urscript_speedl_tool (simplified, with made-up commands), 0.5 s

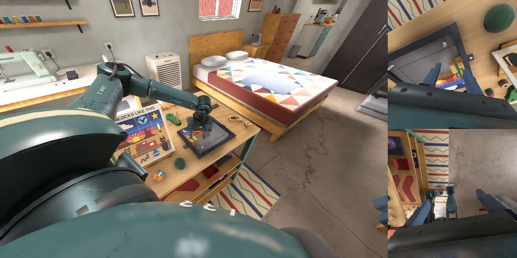R 375 247 33, 0 100 0, 77 0 -64, 110. L 18 486 451, -9 99 14, -100 -9 0, 54. Base. Head 39 44. Camera 566, 0 69 72, 100 0 0

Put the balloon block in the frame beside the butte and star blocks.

right: speedl(in_tool([0.000, 0.000, 0.000, 0.00, 0.00, 0.00]), a=5)
right: rq_move(0)
left: speedl(in_tool([0.172, 0.080, -0.007, 0.22, 0.19, 0.84]), a=5)
left: rq_move(131)
set_base([0.000, 0.000, 0.000])
set_head([0.00, 0.00])
